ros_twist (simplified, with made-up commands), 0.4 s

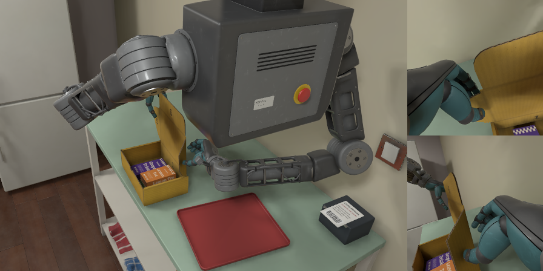R 254 34 177, 73 36 -58, 63 -69 36, 43, tips 15 17 124, 21 76 126, 4 76 125, -13 77 122. L 523 25 199, -26 -6 -96, -15 99 -2, 24, tips 15 -27 124, 21 -66 125, 4 -66 125, -13 -67 122. Base. Camera -599 487 865, 73 -43 -53, -48 -87 5

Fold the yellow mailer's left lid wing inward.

right_twist: {linear: {x: 0.000, y: 0.000, z: 0.000}, angular: {x: 0.00, y: 0.00, z: 0.00}}
right_gripper: {position: 0.044}
right_thumb: {thumb_x: 0.000, thumb_y: 0.000, thumb_z: 0.000}
right_index: {index_x: 0.000, index_y: 0.000, index_z: 0.000}
right_middle: {middle_x: 0.000, middle_y: 0.000, middle_z: 0.000}
right_ring: {ring_x: 0.000, ring_y: 0.000, ring_z: 0.000}
left_twist: {linear: {x: -0.003, y: -0.004, z: -0.002}, angular: {x: -0.04, y: 0.15, z: 0.65}}
left_gripper: {position: 0.024}
left_thumb: {thumb_x: 0.000, thumb_y: 0.000, thumb_z: 0.000}
left_index: {index_x: 0.000, index_y: 0.000, index_z: 0.000}
left_middle: {middle_x: 0.000, middle_y: 0.000, middle_z: 0.000}
left_ring: {ring_x: 0.000, ring_y: 0.000, ring_z: 0.000}
cmd_vel: {linear: {x: 0.000, y: 0.000}, angular: {z: 0.000}}
